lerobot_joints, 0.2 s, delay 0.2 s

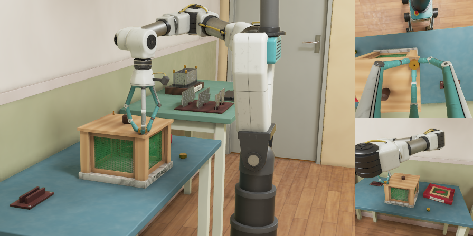R joints 106 45 -105 119 -84 81 -162, 400 -115 960, 0 0 -100, 60 80 0, 28, tips 0 -20 199, 18 11 200, -17 10 200. Torso joints 357. Base. Camera -210 1549 1407, 28 -93 -22, -96 -29 2
{"j1.pos": 106.0, "j2.pos": 45.2, "j3.pos": -105.5, "j4.pos": 118.5, "j5.pos": -84.3, "j6.pos": 80.9, "j7.pos": -161.6, "grip.pos": 16, "thumb_x.pos": 0.0, "thumb_y.pos": -20.0, "thumb_z.pos": 199.1, "index_x.pos": 17.7, "index_y.pos": 10.6, "index_z.pos": 199.5, "middle_x.pos": -17.2, "middle_y.pos": 10.0, "middle_z.pos": 199.6, "t1.pos": 356.9, "forward.pos": 0.0, "left.pos": 0.0, "turn_left.pos": 0.0}

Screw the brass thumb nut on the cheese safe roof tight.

{"j1.pos": 107.8, "j2.pos": 45.0, "j3.pos": -107.3, "j4.pos": 118.5, "j5.pos": -83.2, "j6.pos": 79.8, "j7.pos": -129.9, "grip.pos": 5, "thumb_x.pos": 0.0, "thumb_y.pos": -5.7, "thumb_z.pos": 194.5, "index_x.pos": -1.6, "index_y.pos": -0.5, "index_z.pos": 192.6, "middle_x.pos": 1.3, "middle_y.pos": -1.4, "middle_z.pos": 192.7, "t1.pos": 354.9, "forward.pos": 0.0, "left.pos": 0.1, "turn_left.pos": 0.0}
